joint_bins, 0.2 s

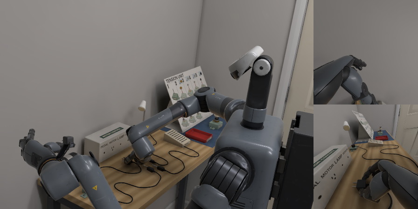R joints 64 64 -81 105 -142 97 7, 553 -302 27, 67 -15 -73, -34 -93 -12, 11, tips 17 27 123, 25 65 125, 6 44 73, -13 40 65. L joints 19 23 30 123 76 -76 56, 562 270 358, 21 -97 -14, -98 -20 -7, 96, tips 17 13 122, 29 -106 124, 6 -107 125, -18 -107 121. Torso joints 656. Base. Camera -39 1118 866, 31 -88 -35, -93 -36 9

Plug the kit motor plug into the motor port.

133 132 132 128 135 133 124 0 128 129 128 128 126 128 128 128 127 128 128 127 128 128 128 128 128 128 128 255 128 128 128 128 128 128 128 128 128 128 128 128 128 128 128 128
